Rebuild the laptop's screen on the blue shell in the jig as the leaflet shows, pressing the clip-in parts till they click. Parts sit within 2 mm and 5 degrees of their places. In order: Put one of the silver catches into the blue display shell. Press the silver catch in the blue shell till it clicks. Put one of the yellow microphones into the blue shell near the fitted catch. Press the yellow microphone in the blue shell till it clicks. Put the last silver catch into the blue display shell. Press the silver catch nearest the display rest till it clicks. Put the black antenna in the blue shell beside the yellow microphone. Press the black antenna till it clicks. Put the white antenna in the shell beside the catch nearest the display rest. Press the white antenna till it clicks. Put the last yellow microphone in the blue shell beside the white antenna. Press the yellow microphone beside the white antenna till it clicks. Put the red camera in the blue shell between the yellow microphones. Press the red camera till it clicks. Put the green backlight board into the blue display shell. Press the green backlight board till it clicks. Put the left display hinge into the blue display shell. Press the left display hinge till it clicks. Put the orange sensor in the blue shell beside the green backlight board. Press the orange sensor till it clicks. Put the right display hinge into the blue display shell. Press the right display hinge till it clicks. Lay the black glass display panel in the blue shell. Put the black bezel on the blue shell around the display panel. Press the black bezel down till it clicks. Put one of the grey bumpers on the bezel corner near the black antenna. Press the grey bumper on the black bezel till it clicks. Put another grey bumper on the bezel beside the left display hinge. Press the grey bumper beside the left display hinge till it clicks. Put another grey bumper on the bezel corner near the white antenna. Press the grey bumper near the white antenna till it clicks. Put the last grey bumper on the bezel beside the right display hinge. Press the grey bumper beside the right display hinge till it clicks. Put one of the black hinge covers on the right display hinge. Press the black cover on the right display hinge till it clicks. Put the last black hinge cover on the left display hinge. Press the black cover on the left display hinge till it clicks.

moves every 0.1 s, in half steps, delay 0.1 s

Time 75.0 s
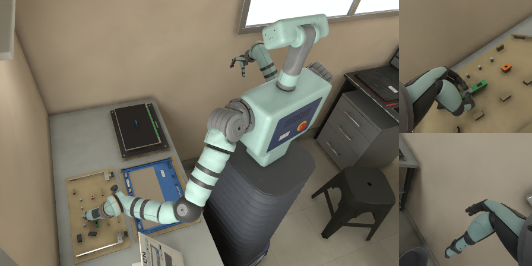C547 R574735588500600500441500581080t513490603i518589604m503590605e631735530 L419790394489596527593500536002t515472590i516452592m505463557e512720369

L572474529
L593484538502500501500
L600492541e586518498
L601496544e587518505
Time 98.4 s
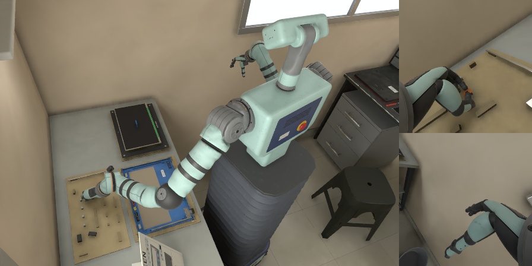C547 R574735588500600500441500581080t513490603i518589604m503590605e631735530 L410792417490596528594500535002t515473590i515452591m505464558e495719380

L504482500
L514468504
L543468516t501496499i501504499m500499498
L573476527
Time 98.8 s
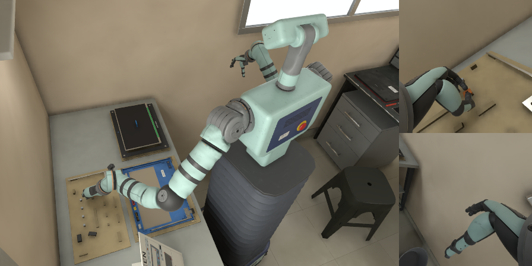C547 R574735588500600500441500581080t513490603i518589604m503590605e631735530 L413789418490596527594500535002t515473590i515452592m505464556e496718378

L594486534e559520475
L602494537502498501500e564524482
L603498538e568528490
L603498538e570528495
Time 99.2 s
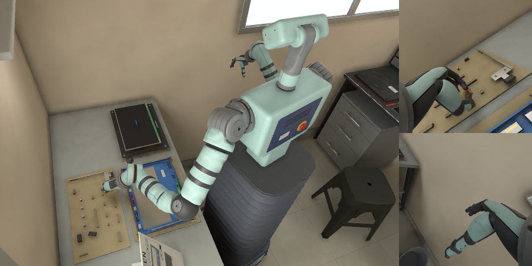C547 R574735588500600500441500581080t513490603i518589604m503590605e631735530 L433787426489595528593501536003t515473591i516452592m505463555e508722372

L603498540500498500500e569528502
L603498540e571526507
L602500537e571524511
L602500537e572520514
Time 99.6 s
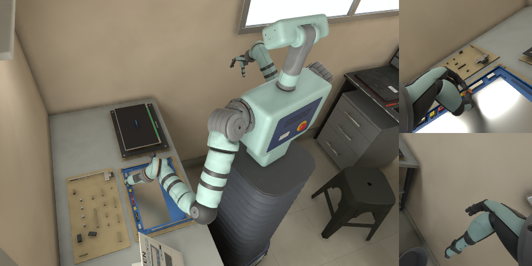C547 R574735588500600500441500581080t513490603i518589604m503590605e631735530 L455787434488595527593501537003t515473591i516452592m505463555e524728372

L601498539e572518516
L601498539500498500500e571514518
L602500537e572510520
L596500535e567504520
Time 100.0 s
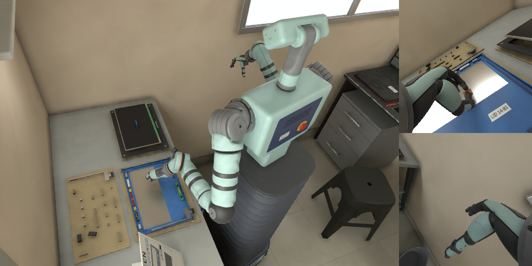C547 R574735588500600500441500581080t513490603i518589604m503590605e631735530 L477787443488595527593501538003t515473591i516452592m505463555e541732376

L582502531501500498500e556502517
L565504526e530500511
L542510514e504500502
L519516506e490502498
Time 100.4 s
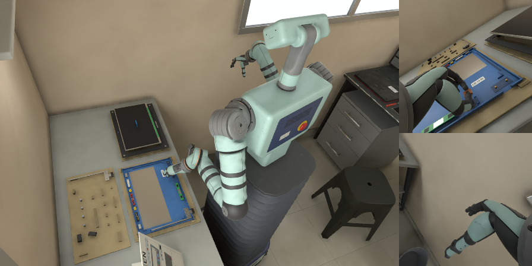C547 R574735588500600500441500581080t513490603i518589604m503590605e631735530 L495788449488595527592501538003t515473591i516452592m505463555e552732379

Le490502498
hold
L501498498
hold
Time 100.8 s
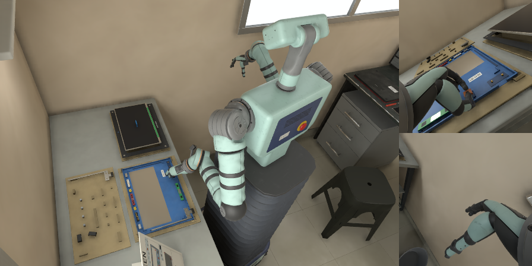C547 R574735588500600500441500581080t513490603i518589604m503590605e631735530 L495790449488595528592500538003t515473591i516452592m505463555e551733379

hold
hold
L498498499
hold
hold
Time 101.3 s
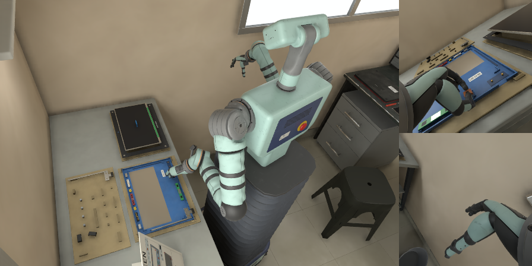C547 R574735588500600500441500581080t513490603i518589604m503590605e631735530 L496790449488595528593500538003t515473591i516452592m505463555e551733379

hold
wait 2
L498500499500498500500
hold
hold
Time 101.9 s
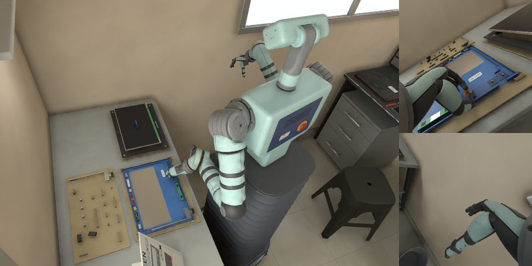C547 R574735588500600500441500581080t513490603i518589604m503590605e631735530 L495790449488595527592500539003t515473591i516452592m505463555e551733379

hold
L501500498
L501502498
L499504497
L498506499t501497499i500503498
L500504500t500499500i500501500
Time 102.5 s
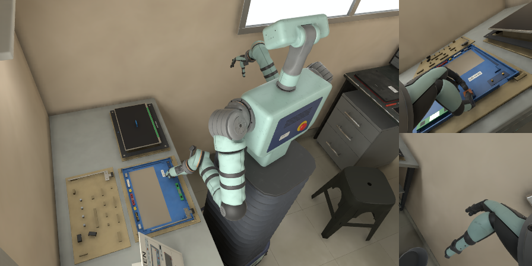C547 R574735588500600500441500581080t513490603i518589604m503590605e631735530 L495791449488595527592501539003t515473591i516452592m505463555e551733379

L500502500t500501500i500499500
Li500498500
Lt500503500i500497500
Lt499504500i499494500m500500502
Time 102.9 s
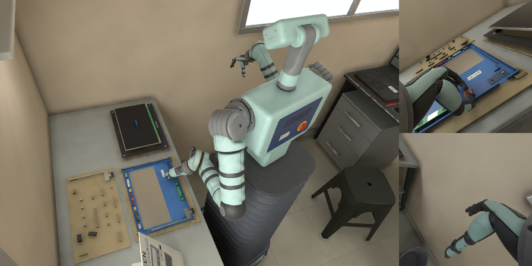C547 R574735588500600500441500581080t513490603i518589604m503590605e631735530 L495792449488595527592501539004t515473591i516452592m505463555e551733379

Lt499502500m500501504
Lm500500505
Lm500500504
Lm500500502
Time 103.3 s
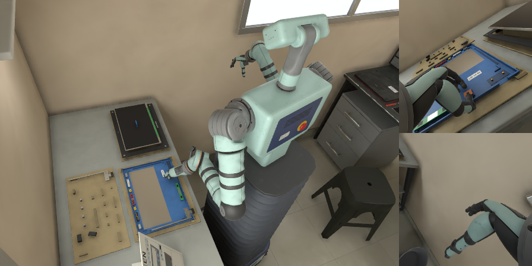C547 R574735588500600500441500581080t513490603i518589604m503590605e631735530 L495792449488595527592500539008t514476591i515446592m505463558e551733379

L502490501
L506482502
L517488507500504500500i500500499m500500501
L525498513500506500500e503498499
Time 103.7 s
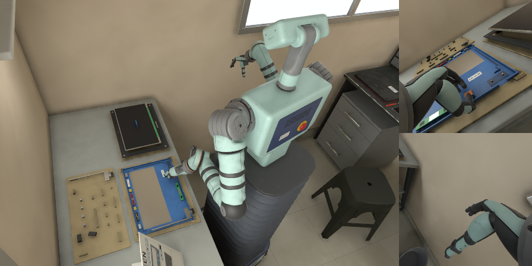C547 R574735588500600500441500581080t513490603i518589604m503590605e631735530 L496790449488595527592500539009t514476591i515446592m505463560e552733379

L519506511500504500500m500500502
L507510503
L500512500
L498512499
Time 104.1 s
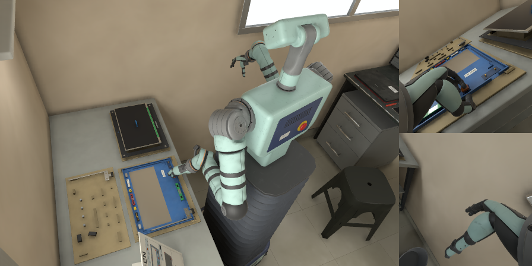C547 R574735588500600500441500581080t513490603i518589604m503590605e631735530 L499792451489595527593501536009t514476591i515446591m505463562e552733380

L500512500
L500514500i499499502
L500512500i499499503
Li499499504
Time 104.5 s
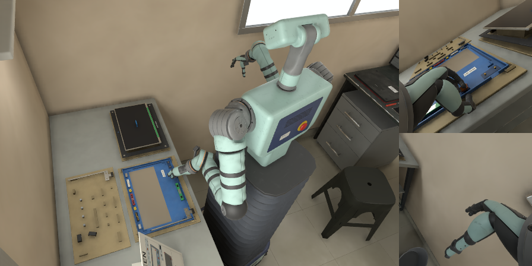C547 R574735588500600500441500581080t513490603i518589604m503590605e631735530 L499793451488595528593501536008t514476591i515447589m505463562e552733380

hold
Li499498505
L502508501
L502496501i498497506
L494480499t500503500i498493505
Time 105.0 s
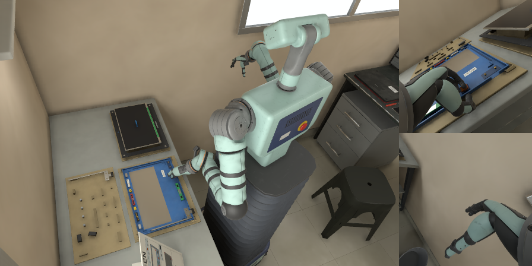C547 R574735588500600500441500581080t513490603i518589604m503590605e631735530 L499793451488595527593502536008t514476591i515447591m505463562e552733380

L461470499497500497500t499509500i497486503e480504500
L430470496493502497500t499513501i498485498e456512507
L407480494491502496500t497512501i499490497e441516516
L396490494489502495500t498507500i500496497e430518522
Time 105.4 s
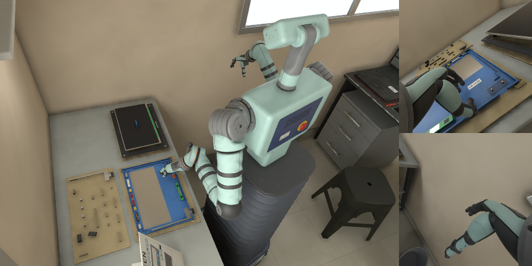C547 R574735588500600500441500581080t513490603i518589604m503590605e631735530 L489788451490597524594501535025t513486592i513432594m505463562e548734381

L391494494489502495500t499503499i500500498e422514523
L391496494489502495500e421510527
L391494494488502497500t501500500e421506527
L394494493488502497500t501500500e418500528
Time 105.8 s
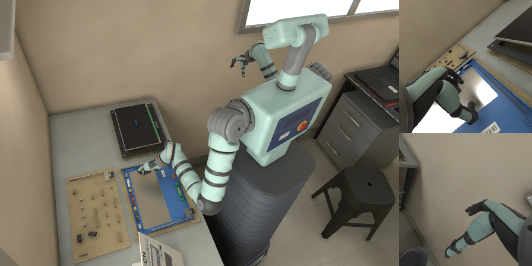C547 R574735588500600500441500581080t513490603i518589604m503590605e631735530 L462787449495599515594500533031t512490591i513431591m505463562e526738387

L394496493491502496500e418494528
L393496495491502496500e417488532
L396496494488502497500e418484534
L398494493488502497500e421480536
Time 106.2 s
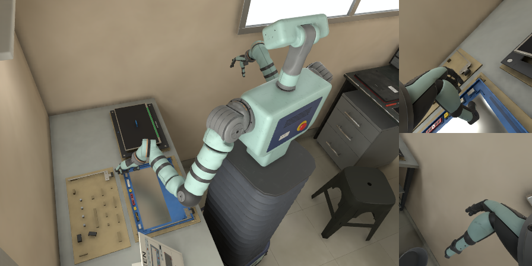C547 R574735588500600500441500581080t513490603i518589604m503590605e631735530 L438787448499600506595499532030t513490591i513431591m505463562e508735394

L413496495490502498500e433478534
L432498497492502499500
L458502497
L480508496
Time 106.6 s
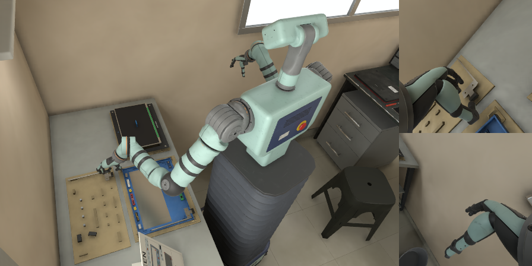C547 R574735588500600500441500581080t513490603i518589604m503590605e631735530 L423787447501600501595499531030t513490591i513431591m505463562e497732400

L493504497
hold
hold
hold
hold
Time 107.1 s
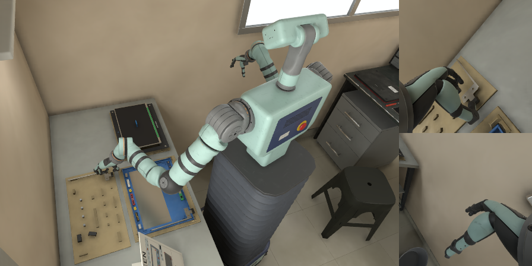C547 R574735588500600500441500581080t513490603i518589604m503590605e631735530 L421789447501600501595499531030t513490591i513431591m505463562e496731401

hold
L504498500
hold
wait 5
L501504503
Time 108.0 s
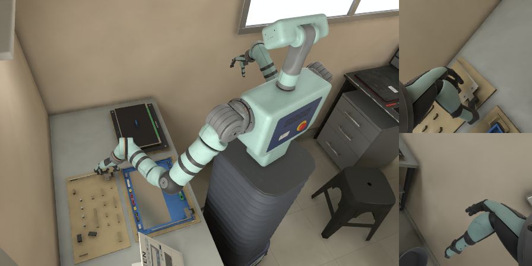C547 R574735588500600500441500581080t513490603i518589604m503590605e631735530 L421789447501600501595499531030t513490591i513431591m505463562e496731401

L499512506499500502500
L500514504
L502514501t500498499i500503500
L502508501t500496499i500505500
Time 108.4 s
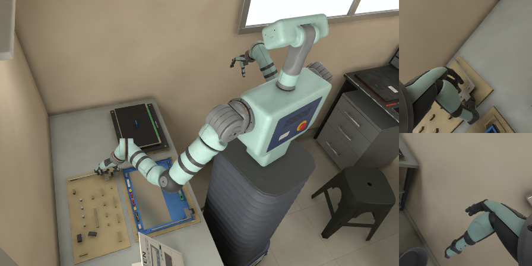C547 R574735588500600500441500581080t513490603i518589604m503590605e631735530 L421792448500600500595500531030t513490591i513431591m505463562e496731403

L502504501t500496499
Lt501495500i501505500
Li501505500
L503496499t500498500i500505500
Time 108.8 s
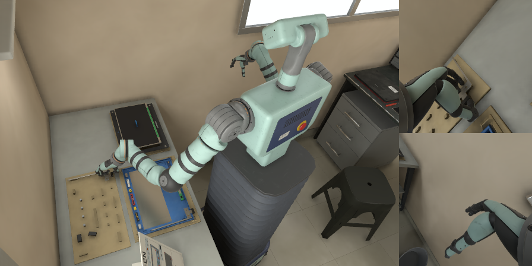C547 R574735588500600500441500581080t513490603i518589604m503590605e631735530 L421793448500600500595500531023t513486590i514437591m505463562e496732404

Lt499500500i500501500
Lt499498499i500503499m500500498
Lt501495499i501504498m500500497
hold
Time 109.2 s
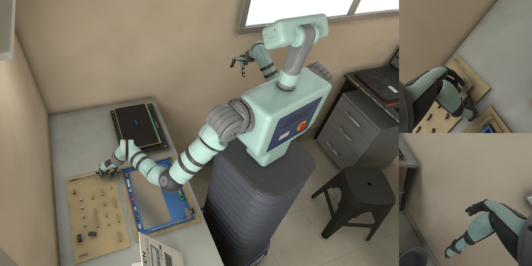C547 R574735588500600500441500581080t513490603i518589604m503590605e631735530 L421793448500600500595500531022t513485590i514438591m505463561e496732404

Lt501494499i501506499m500500497
hold
L503490499500500504500m500500497
L503484499505498509500
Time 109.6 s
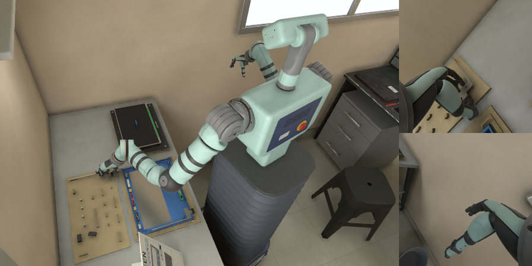C547 R574735588500600500441500581080t513490603i518589604m503590605e631735530 L421793448500600500595500531022t514485591i514438591m505463558e496732404

L505474498509498515500
L512466498511498520500i501507498m500500498
L539466506509498519500
L572472516509500515500e553518473
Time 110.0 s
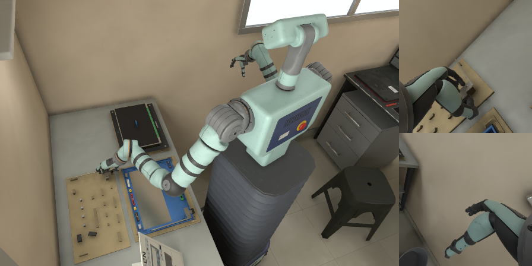C547 R574735588500600500441500581080t513490603i518589604m503590605e631735530 L422788448489599506594508532021t514484590i514438592m505463556e499733399

L593482523505500509500i501507497m500500498e561522480
L604494527e566524494
L607500529e569524502
L608498527500500500500e571522502
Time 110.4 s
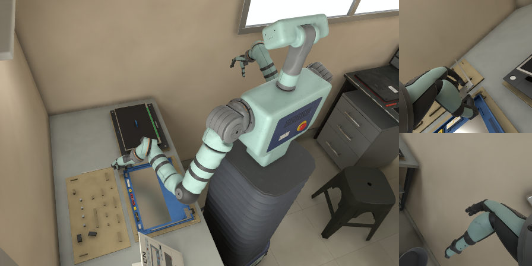C547 R574735588500600500441500581080t513490603i518589604m503590605e631735530 L440785453482598510593514533021t514484590i514438592m505463554e513737395

L606498526e572518505
L606500526e572516509
L604500527e570510510
L602500527e553506508
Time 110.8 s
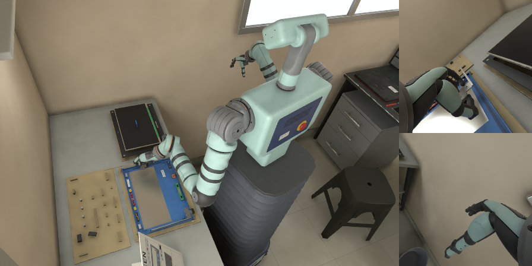C547 R574735588500600500441500581080t513490603i518589604m503590605e631735530 L463785459482598510593514533021t514484590i514438592m505463553e529741396

L591504526e534502506
L578510527e518504508
L561514526e507504509
L545514522e508504512
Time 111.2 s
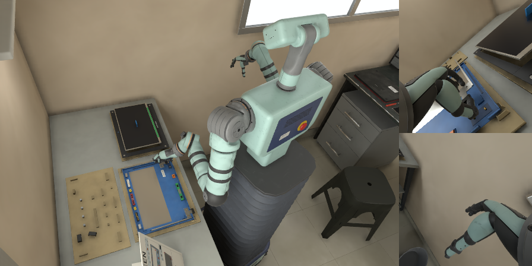C547 R574735588500600500441500581080t513490603i518589604m503590605e631735530 L485787466482598510593514533021t514484590i514438592m505463553e537743398

L530510515
L518508510
L509502504
hold
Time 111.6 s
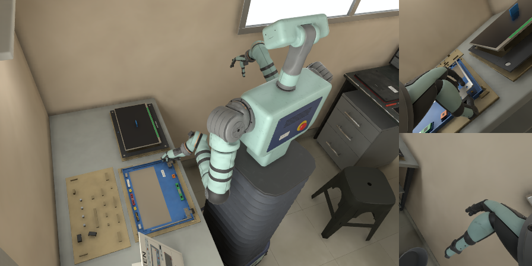C547 R574735588500600500441500581080t513490603i518589604m503590605e631735530 L491790469482598509593514533021t514484590i514438592m505463553e539743400

hold
hold
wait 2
L499498497
L497498497
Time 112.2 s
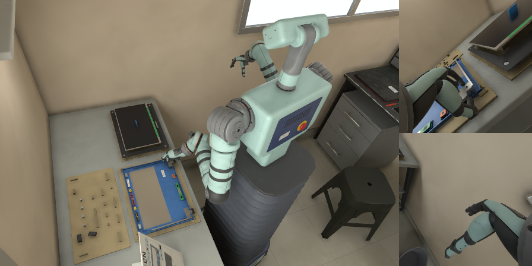C547 R574735588500600500441500581080t513490603i518589604m503590605e631735530 L491790469482598510593514533021t514484590i514438592m505463553e539743400

hold
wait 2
Lt499495499m500499499
hold
hold
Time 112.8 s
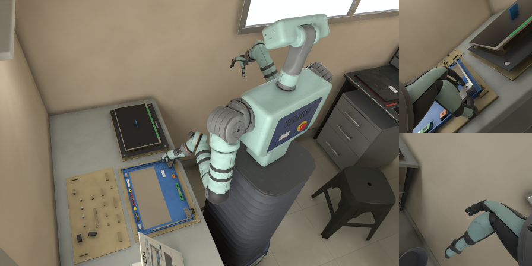C547 R574735588500600500441500581080t513490603i518589604m503590605e631735530 L491790469482598510593514533021t514484590i514438592m505463553e539743400

L501502498499502493500e491500500
L503508499497502486500
L502506501e482500501
L500502500500502496500e479500498
